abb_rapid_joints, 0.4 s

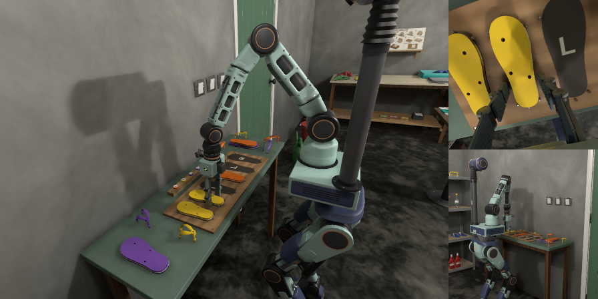R joints -12 32 23 122 -27 27 57, 388 220 28, 4 2 -100, -2 -100 -2, 57. Torso joints 346. Base. Camera -40 858 612, 44 -78 -44, -88 -47 -6
MoveAbsJ [-12.4,32.5,22.5,121.7,-27.0,27.4,56.5], vmax, fine, tool0;
g_MoveTo 57.5;
Set_torso [346.1];
Set_base [0.0,0.0,0.0];

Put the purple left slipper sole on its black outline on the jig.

MoveAbsJ [-18.2,33.5,25.4,111.0,-22.8,38.2,58.7], vmax, fine, tool0;
g_MoveTo 71.5;
Set_base [-0.1,0.0,0.0];
